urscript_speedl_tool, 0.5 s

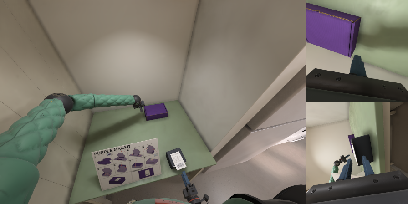R 209 837 191, -19 18 97, 5 98 -17, 30. L -129 769 772, 11 90 43, -96 20 -18, 0. Base. Head -5 41. Camera 914, 0 66 75, 100 0 0

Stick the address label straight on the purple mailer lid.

speedl(in_tool([0.000, -0.014, 0.086, 0.01, 0.01, -0.01]), a=5) # right
rq_move(185) # right
speedl(in_tool([0.000, 0.000, 0.001, 0.00, 0.00, 0.00]), a=5) # left
rq_move(255) # left
set_base([0.000, 0.000, 0.000])
set_head([0.00, 0.00])
